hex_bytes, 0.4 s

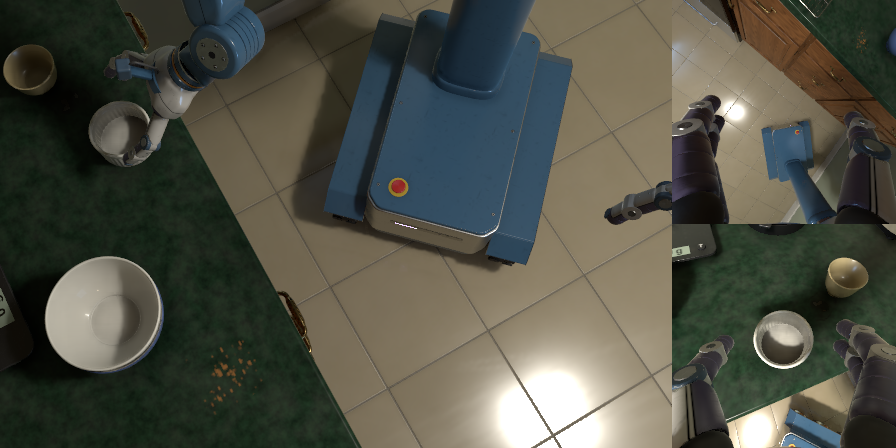R -297 973 455, -70 71 -7, -19 -9 98, 110, tips 0 -64 146, 12 63 146, -12 63 146. L 343 727 194, -32 91 -26, -88 -19 43, 126, tips 0 75 145, 12 -74 147, -12 -74 147. Camera 1068, 0 96 29, 100 0 0

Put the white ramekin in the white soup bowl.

7E3805843800800800204800800800800800800800800800800800800800800800000800800800800800800800800800
